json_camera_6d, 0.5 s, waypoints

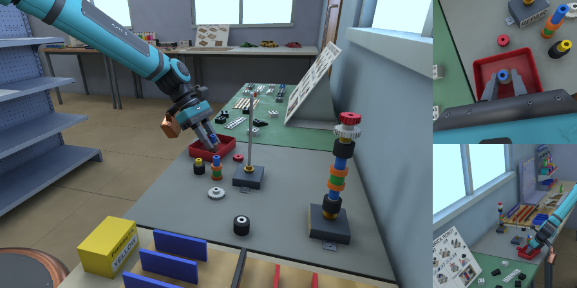R -12 -2 762, 52 85 6, -53 37 -76, 28. Camera 351, -2 -90 -43
{"arm": {"position": [-0.012, -0.002, 0.762], "rotation": [0.673, -0.363, -0.645, -0.528, 0.375, -0.762], "gripper": 0.028}}

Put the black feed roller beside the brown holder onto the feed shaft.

{"arm": {"position": [-0.012, -0.011, 0.758], "rotation": [0.673, -0.362, -0.644, -0.528, 0.374, -0.762], "gripper": 0.044}}
